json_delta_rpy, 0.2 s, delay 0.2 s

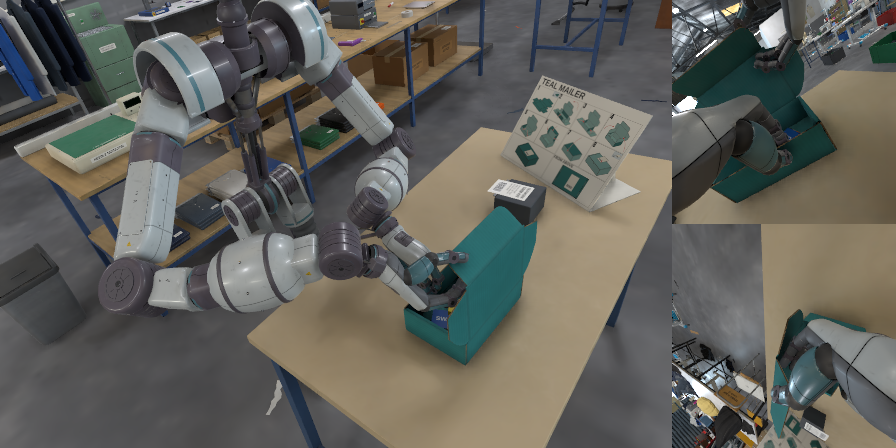R 734 -104 1045, 49 87 -2, 23 -15 -96, 38, tips 24 28 153, 29 84 153, 6 90 154. L 603 -48 866, 34 -2 -94, -94 5 -34, 0, tips 22 -48 152, 30 -66 155, 6 -66 154. Base. Camera 1049 -662 1673, -61 52 -60, 73 67 -17

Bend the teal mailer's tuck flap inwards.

{"right": {"position": {"x": -2.1, "y": -0.5, "z": -7.2}, "rotation": {"roll": -2.6, "pitch": -7.3, "yaw": 2.1}, "grip": 0.34, "thumb": {"thumb_x": -0.4, "thumb_y": 1.7, "thumb_z": 0.2}, "index": {"index_x": -0.3, "index_y": -2.3, "index_z": 0.0}}}
